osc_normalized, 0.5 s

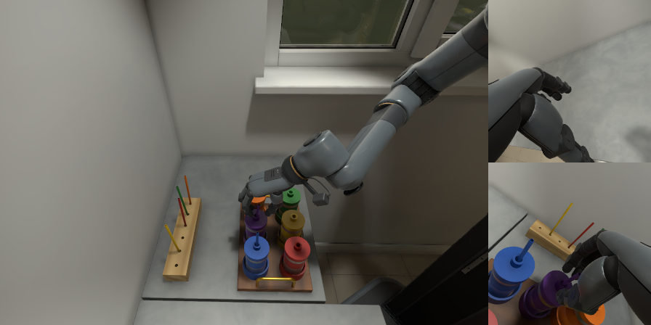R 447 -386 172, 6 -4 -100, 82 -57 7, 26, tips 17 27 124, 26 70 124, 6 70 125, -13 40 67. L 430 85 302, 0 0 -100, -100 0 0, 96, tips 17 13 122, 29 -106 123, 6 -107 125, -18 -107 121. Base. Camera 661 -81 686, -35 -64 -69, -87 49 -1

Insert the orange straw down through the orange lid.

[0.006, -0.069, 0.298, 0.000, -0.002, -0.014, 0.49, 0.000, 0.000, 0.000, -0.002, -0.013, 0.001, 0.000, -0.022, 0.000, 0.000, 0.000, 0.000, 0.000, 0.000, 0.000, 0.000, 0.000, 0.000, -1.00, 0.000, 0.000, 0.000, 0.000, 0.000, 0.000, 0.000, 0.000, 0.000, 0.000, 0.000, 0.000, 0.000, 0.000, 0.000]
